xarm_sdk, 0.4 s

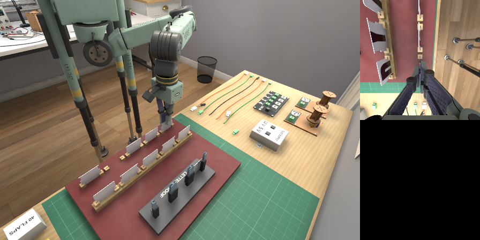R 608 131 65, 0 0 -100, -94 -34 0, 0. Base. Camera 1049 -68 487, -65 37 -66, 46 89 4
arm.set_servo_cartesian([607.5, 130.8, 65.4, 180.0, 0.1, -70.1])
arm.set_gripper_position(0)
base.move(0.0, 0.0, 0.0)

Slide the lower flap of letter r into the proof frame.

arm.set_servo_cartesian([608.3, 130.6, 86.4, 180.0, 0.1, -70.0])
base.move(-0.1, 0.0, 0.0)
